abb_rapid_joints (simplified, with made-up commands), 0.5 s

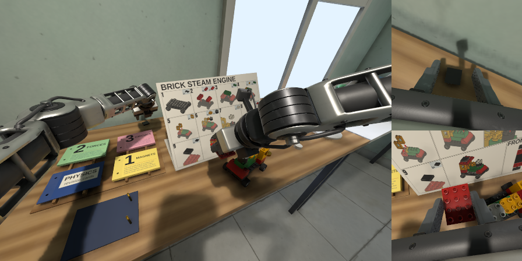R joints 125 32 -115 128 -109 53 76, 423 -35 878, 54 30 -79, 49 -87 0, 47. L joints 88 24 -95 42 -125 66 69, 709 353 798, 48 44 -76, 67 -74 0, 56. Torso joints 241. Base. Camera 128 10 1131, 82 9 -57, 11 -99 0
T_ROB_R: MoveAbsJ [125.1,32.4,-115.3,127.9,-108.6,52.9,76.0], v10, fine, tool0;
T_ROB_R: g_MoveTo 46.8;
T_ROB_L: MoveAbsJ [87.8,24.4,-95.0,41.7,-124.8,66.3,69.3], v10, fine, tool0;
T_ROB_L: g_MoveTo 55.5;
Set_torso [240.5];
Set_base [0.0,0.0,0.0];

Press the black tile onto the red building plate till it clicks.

T_ROB_R: MoveAbsJ [125.0,53.3,-119.7,119.4,-89.0,44.8,26.9], v300, fine, tool0;
T_ROB_R: g_MoveTo 35.5;
